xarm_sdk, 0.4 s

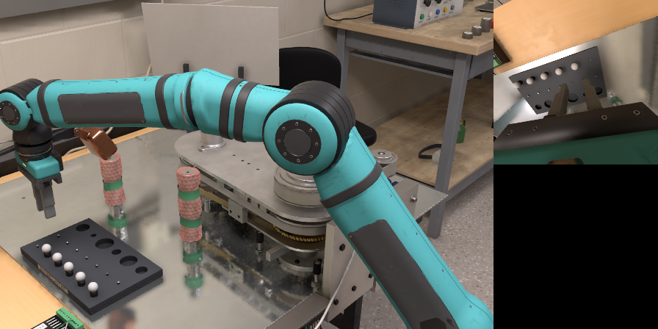R 786 -544 130, -1 0 -100, 43 -90 0, 29. Base. Camera 638 534 730, -22 -87 -45, -97 25 0
arm.set_servo_cartesian([785.7, -543.5, 130.4, -179.9, 0.3, 25.5])
arm.set_gripper_position(222)
base.move(0.0, 0.0, 0.0)

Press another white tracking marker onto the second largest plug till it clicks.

arm.set_servo_cartesian([798.3, -537.2, 69.3, -179.9, 0.0, 25.6])
base.move(0.1, 0.1, 0.0)
